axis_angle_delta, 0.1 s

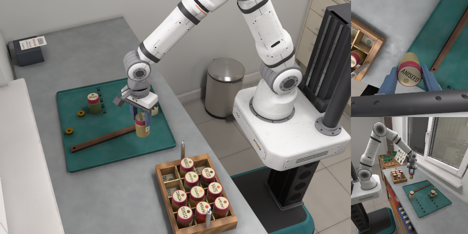R 541 -34 188, 0 -1 -100, 60 -80 1, 44. Base. Camera 714 812 1071, -23 -66 -71, -95 32 0

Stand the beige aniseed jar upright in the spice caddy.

position: -1.2 5.4 -0.2; rotation: 0.65 0.28 0.70 1.0; gripper: 3.4
base: 0.0 0.0 0.0
